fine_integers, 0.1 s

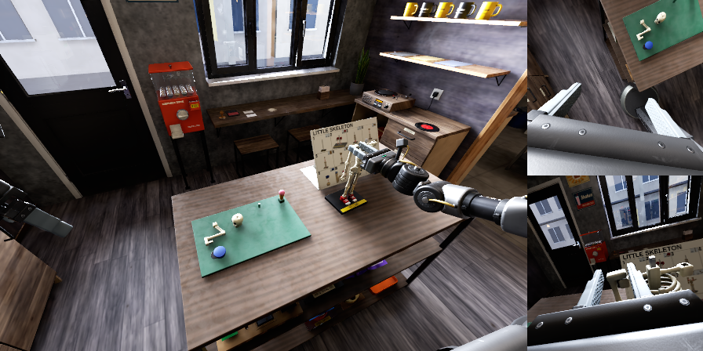R 684 -529 325, 98 21 1, 21 -98 0, 41. L 458 298 442, 23 -13 -96, -50 -86 0, 110. Base. Camera 134 -23 731, 75 -20 -63, -26 -97 0
68376,-52924,32547,-21007,-2237,-21174,4087,45751,29846,44213,29408,-7915,3932,11000,0,0,0

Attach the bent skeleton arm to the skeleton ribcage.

65738,-53560,34224,-20998,-2224,-21175,4795,45680,29849,44246,29407,-7915,3943,11000,-5,0,-4
